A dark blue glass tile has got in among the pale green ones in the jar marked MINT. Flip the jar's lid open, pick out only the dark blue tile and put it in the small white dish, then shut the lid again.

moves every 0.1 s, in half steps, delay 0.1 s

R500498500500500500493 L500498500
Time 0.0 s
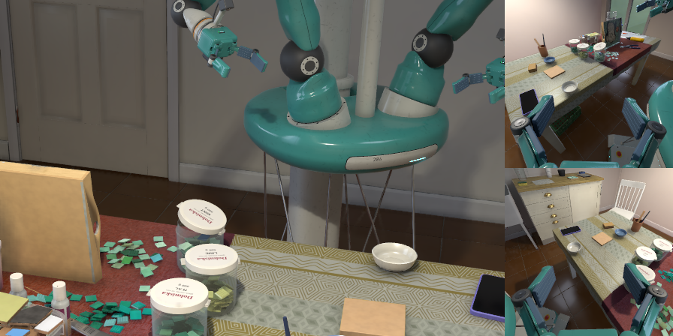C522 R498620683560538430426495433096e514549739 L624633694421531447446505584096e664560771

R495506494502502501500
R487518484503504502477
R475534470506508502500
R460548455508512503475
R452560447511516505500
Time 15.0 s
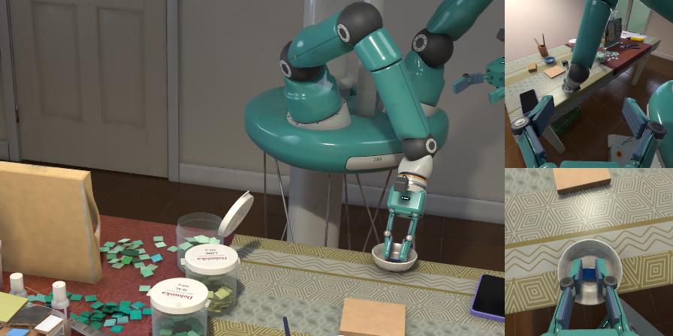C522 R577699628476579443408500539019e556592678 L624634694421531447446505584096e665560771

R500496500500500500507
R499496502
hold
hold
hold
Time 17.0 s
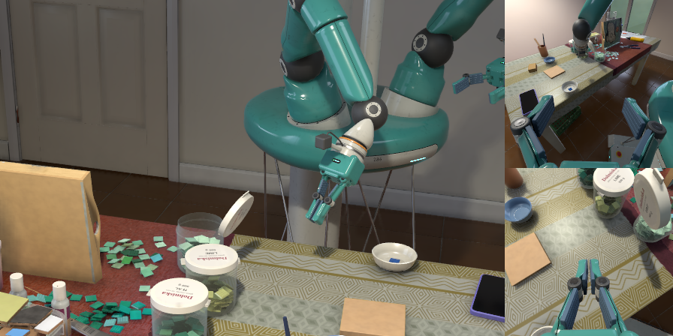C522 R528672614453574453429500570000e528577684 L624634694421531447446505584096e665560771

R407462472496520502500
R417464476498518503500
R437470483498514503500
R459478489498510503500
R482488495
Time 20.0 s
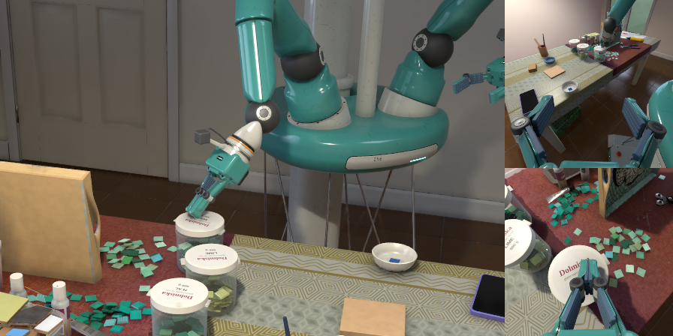C522 R474677626444571458441501581000e502576692 L625633694421531447446505584096e665560771

R500494503
R504476505503500500510
R515452513500500500515
R527432521500500500533
R533426526
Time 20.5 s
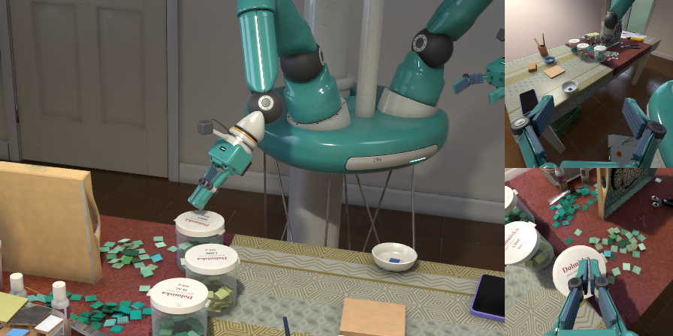C522 R478668629444572459441500581012e503570698 L624633694421531447446505584096e664560771

R535430527500500500528
R528446522
R520462514
R508482506
R502494501
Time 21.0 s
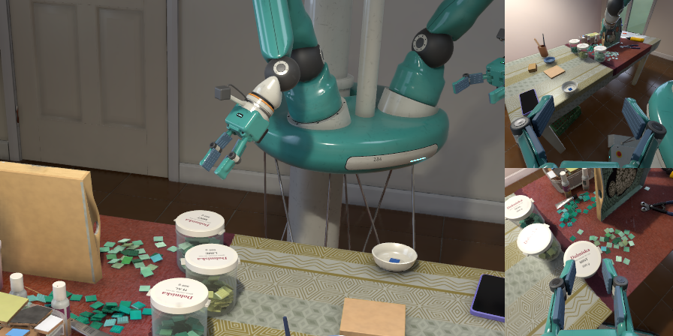C522 R484656633444572458441500581040e506562707 L624633694421531447446505584096e665560771

hold
hold
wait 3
R497496500
hold
hold
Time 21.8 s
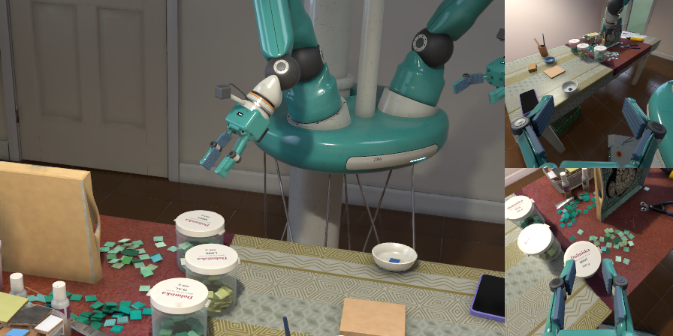C522 R484656633444572459441500581040e506562707 L624633694421531447446505584096e665560771

hold
hold
hold
hold
hold
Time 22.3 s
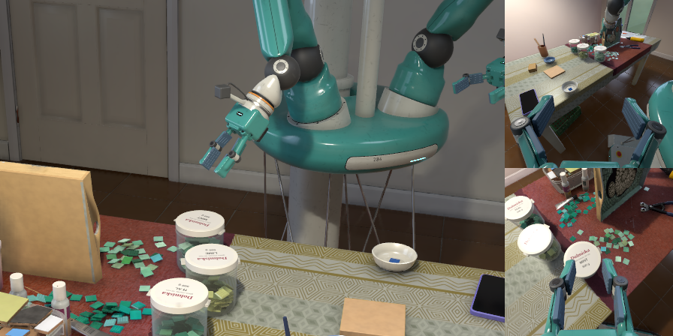C522 R484655633444572459441500581040e506562707 L624633694421531447446505584096e665560771

hold
hold
hold
hold
hold
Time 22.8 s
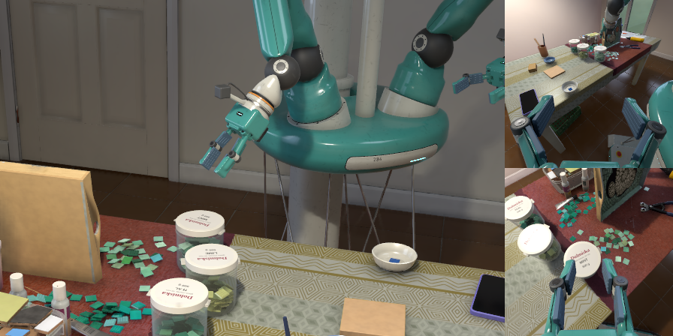C522 R484656633444572459441500581040e506562707 L624634694421531447446505584096e665560771

done
